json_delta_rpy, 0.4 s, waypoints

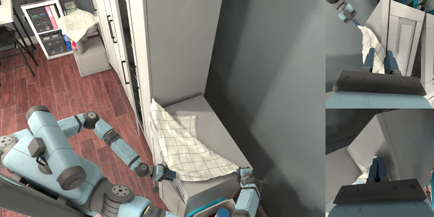R 510 -731 917, 64 31 -70, -63 -31 -71, 2. L 352 -400 893, 31 -89 -34, -13 31 -94, 27. Camera -128 -565 2162, 55 25 -79, 40 -92 -1

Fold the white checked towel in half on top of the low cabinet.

{"right": {"position": {"x": -0.3, "y": 0.3, "z": 0.1}, "grip": 0.00}, "left": {"position": {"x": -9.1, "y": 19.9, "z": 4.3}, "rotation": {"roll": 0.0, "pitch": 0.0, "yaw": 0.1}, "grip": 0.38}}
